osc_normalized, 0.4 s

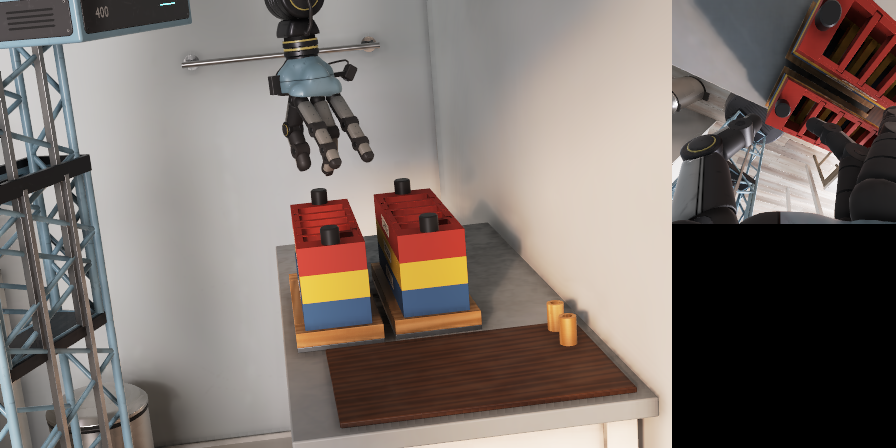R 398 184 232, 3 -2 -100, 76 -65 4, 60, tips 0 -43 176, 30 125 157, 0 41 178, -30 125 157. Base. Camera 1042 -1423 537, -35 91 -24, 94 33 -9

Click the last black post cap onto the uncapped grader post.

[0.000, 0.002, 0.264, 0.000, 0.000, 0.000, 0.08, 0.000, 0.000, 0.000, 0.000, 0.000, 0.000, 0.000, 0.000, 0.000, 0.000, 0.000, 0.000, 0.000, 0.000, 0.000]
